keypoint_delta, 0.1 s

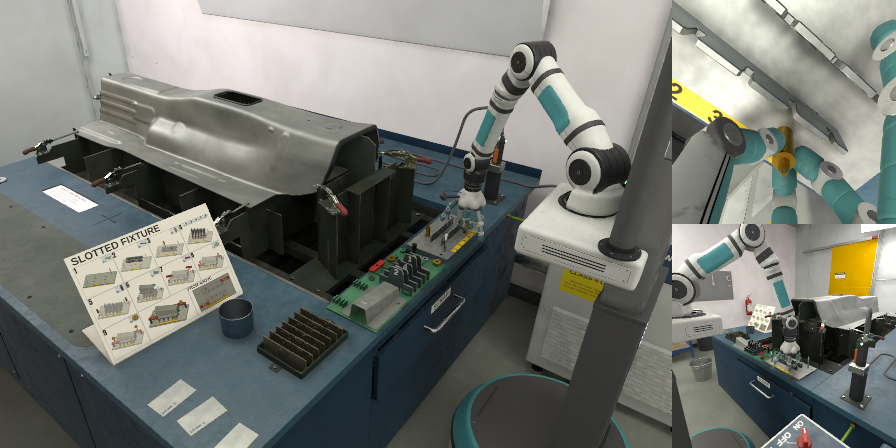R 474 948 1626, -1 100 1, 80 0 60, 10, tips 0 -13 145, 89 -29 145, 8 10 146, -7 11 146, -89 -29 145. Base. Camera 996, 0 50 87, 100 0 0

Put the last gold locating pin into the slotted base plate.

R500500500500501500500500500t500499500i500500500m500501500r499500500l500500500 B500500500
